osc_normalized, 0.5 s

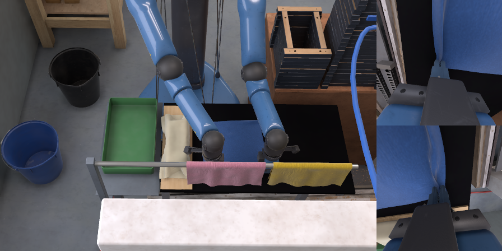R 613 81 14, 1 0 -100, 100 0 1, 8. L 604 299 14, 1 0 -100, -100 1 -1, 2. Base. Camera 1361 -18 1542, -53 1 -85, 0 100 1

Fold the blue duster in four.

[-0.030, -0.005, 0.000, 0.005, 0.006, 0.002, 0.86, 0.000, 0.000, 0.000, 0.000, 0.000, 0.000, 1.00, 0.000, 0.000, 0.000]
